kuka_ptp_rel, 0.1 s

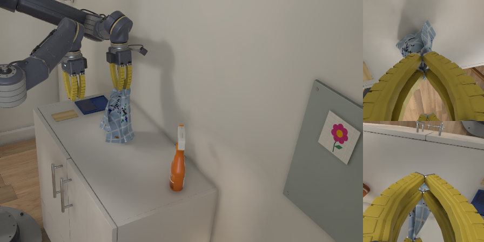R joints 83 22 -83 111 125 -130 89, 529 -62 1030, 11 -12 -99, -70 69 -16, 0. L joints 69 18 -56 89 114 -134 -27, 661 61 1035, 12 -12 -99, 69 -70 17, 0. Camera 1129 -1434 1907, -13 83 -54, 97 21 9

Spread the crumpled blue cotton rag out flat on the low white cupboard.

R: PTP_REL {A1 -1.67, A2 1.01, A3 1.75, A4 -0.12, A5 -0.02, A6 0.44, A7 -3.28}
R: GRIP(40.0)
L: PTP_REL {A1 1.87, A2 -2.12, A3 -0.09, A4 -4.30, A5 0.06, A6 -0.29, A7 -1.38}
L: GRIP(0.9)
